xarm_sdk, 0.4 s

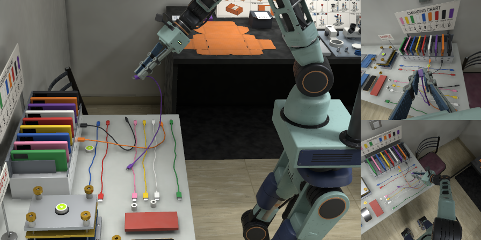R 530 -201 300, 67 28 -68, 37 -93 -1, 15. Base. Camera 532 1285 1041, -8 -84 -53, -100 7 4
arm.set_servo_cartesian([530.2, -201.2, 299.9, -178.9, -46.8, 21.1])
arm.set_gripper_position(93)
base.move(0.0, 0.0, 0.0)

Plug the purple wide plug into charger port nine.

arm.set_servo_cartesian([567.8, -248.3, 232.4, -180.5, -45.6, 6.3])
arm.set_gripper_position(0)
